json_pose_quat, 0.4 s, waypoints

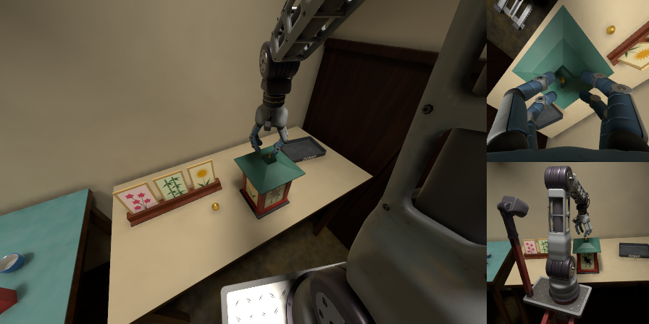R 704 25 1065, 0 0 -100, 39 92 0, 38, tips 18 -27 147, 18 27 146, -18 27 147, -18 -27 146. Base. Head -9 43. Camera 286 176 1402, 72 -12 -69, -16 -99 0
{"arm": {"position": [0.704, 0.025, 1.065], "rotation": [0.000, 0.201, 0.980, 0.002], "gripper": 0.038, "thumb": [0.018, -0.027, 0.147], "index": [0.018, 0.027, 0.146], "middle": [-0.018, 0.027, 0.147], "ring": [-0.018, -0.027, 0.146]}, "base": [0.000, 0.000, 0.000], "head": [-0.164, 0.755]}

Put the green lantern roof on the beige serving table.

{"arm": {"position": [0.706, 0.010, 1.063], "rotation": [0.000, 0.222, 0.975, -0.002], "ring": [-0.018, -0.028, 0.147]}}
